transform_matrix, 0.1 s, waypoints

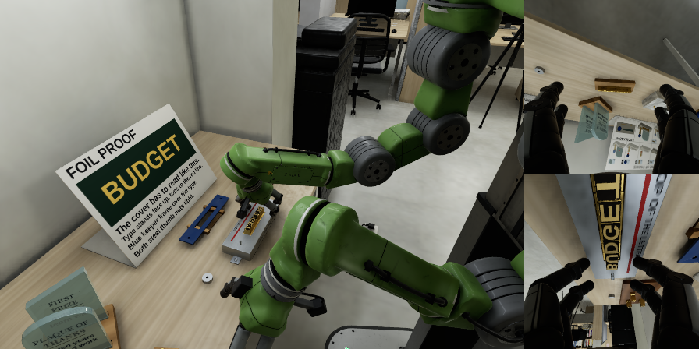R 461 -224 877, -15 -48 -86, 94 -34 2, 58, tips 19 -37 146, 18 37 146, -18 35 147, -18 -35 147. L 481 228 986, 47 3 -88, -7 100 0, 126, tips 18 74 147, 18 -74 147, -18 -74 147, -18 74 147. Base. Camera 415 487 1478, 5 -82 -57, -100 -6 -1
right matrix: 0.304 0.941 -0.151 0.461 0.810 -0.339 -0.479 -0.224 -0.502 0.024 -0.865 0.877; gripper: 0.058; thumb: 0.019 -0.037 0.146; index: 0.018 0.037 0.146; middle: -0.018 0.035 0.147; ring: -0.018 -0.035 0.147
left matrix: -0.881 -0.070 0.467 0.481 -0.062 0.998 0.033 0.228 -0.469 0.000 -0.883 0.986; gripper: 0.126; thumb: 0.018 0.074 0.147; index: 0.018 -0.074 0.147; middle: -0.018 -0.074 0.147; ring: -0.018 0.074 0.147
base: 0.000 0.000 0.000

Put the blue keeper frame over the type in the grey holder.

right matrix: 0.305 0.941 -0.150 0.461 0.814 -0.339 -0.472 -0.225 -0.495 0.021 -0.869 0.877; gripper: 0.060; thumb: 0.019 -0.038 0.147; index: 0.018 0.038 0.146; middle: -0.018 0.038 0.147; ring: -0.018 -0.038 0.147
left matrix: -0.880 -0.070 0.469 0.481 -0.061 0.998 0.035 0.227 -0.470 0.002 -0.882 0.986
